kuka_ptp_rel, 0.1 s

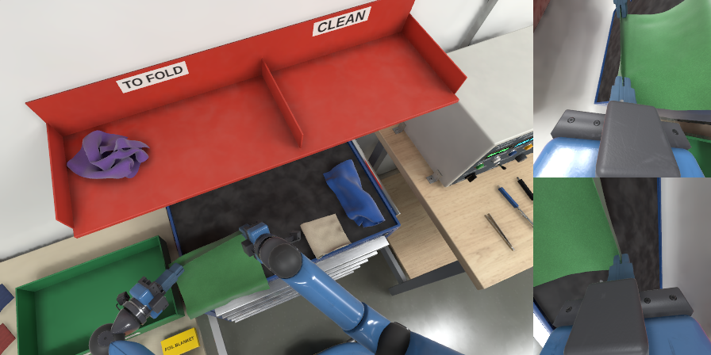R joints -34 32 83 -10 -71 -63, 669 131 105, 67 24 -70, 72 0 69, 2. L joints 35 31 69 73 -94 -147, 637 343 99, 52 -80 -30, -50 0 -87, 2. Torso joints 740. Base. Camera 390 156 991, 42 -14 -90, -37 -93 -2

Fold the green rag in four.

R: GRIP(1.7)
L: GRIP(1.1)
